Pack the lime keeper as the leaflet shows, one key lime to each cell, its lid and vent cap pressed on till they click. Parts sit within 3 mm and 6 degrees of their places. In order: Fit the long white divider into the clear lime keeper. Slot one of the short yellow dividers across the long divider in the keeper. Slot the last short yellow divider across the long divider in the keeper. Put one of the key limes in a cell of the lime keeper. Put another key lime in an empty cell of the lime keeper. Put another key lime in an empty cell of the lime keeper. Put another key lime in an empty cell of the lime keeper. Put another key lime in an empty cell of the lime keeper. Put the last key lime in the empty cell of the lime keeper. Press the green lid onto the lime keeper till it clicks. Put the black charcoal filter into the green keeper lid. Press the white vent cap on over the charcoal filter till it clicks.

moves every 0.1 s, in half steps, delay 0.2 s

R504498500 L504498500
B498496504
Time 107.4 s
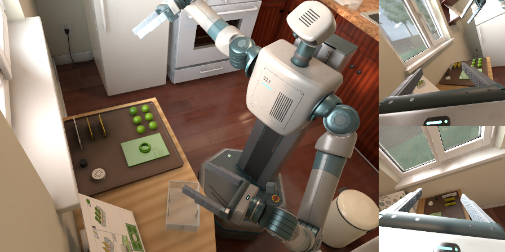C549 R465649489427550454476545586128e515657595 L523682360416507554554529579128e630743340

B492487515
B483475530
B476463543
L501494510 B471454552
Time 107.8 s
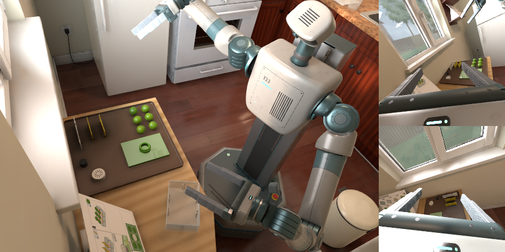C549 R464649487428550452473544586128e513657595 L526682360415507552552529581128e632743343

B469449557
B469449558
B471452555
B475459547
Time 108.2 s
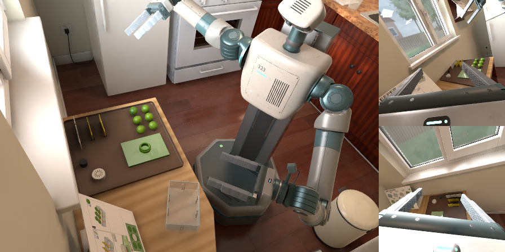C549 R460649487436550441461545580128e493657598 L540682370408507538539529587128e647743365

B481469536
B489482522
hold
hold
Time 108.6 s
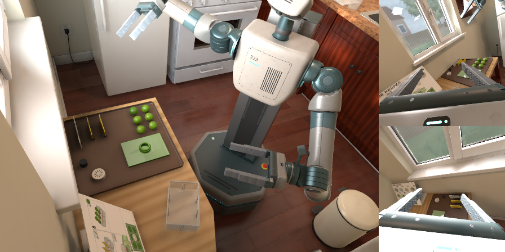C549 R455649484444550433451545575128e472657598 L550682378404507526527529592128e658743390

hold
hold
hold
hold
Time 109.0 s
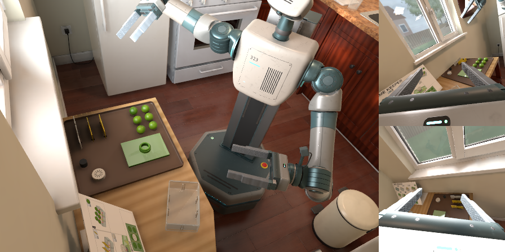C549 R456649481445550433450544574128e470657597 L551682376404507526527529592128e659743392

hold
hold
hold
hold
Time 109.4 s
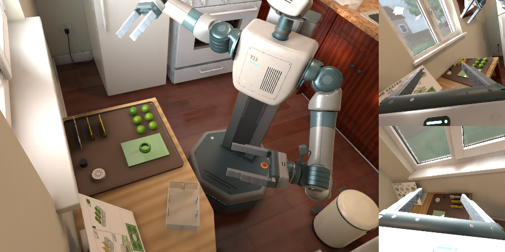C549 R455649483445550433450545574128e471657598 L550682377404507526527529592128e659743392

hold
R504500502 L502500500
R504512500e496516496 L502512500e498514500
R504530500e496534496 L504532500e500532500
R502548500e500548500 L504550500e500550502
R502560500e505554506 L502562500e502560504
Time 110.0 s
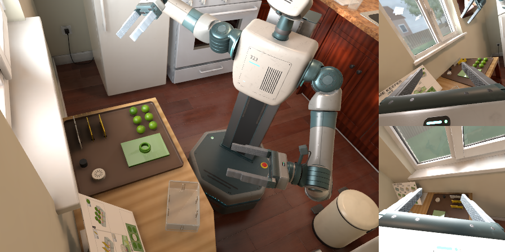C549 R455649483445550433450545574128e471657598 L550682377404507526527529592128e659743392

R502564502e505554506 L502564500e502562504
R504558502e500558500 L502558502e500558502
R504542502e489560485 L504542502e496548496
Re487540483
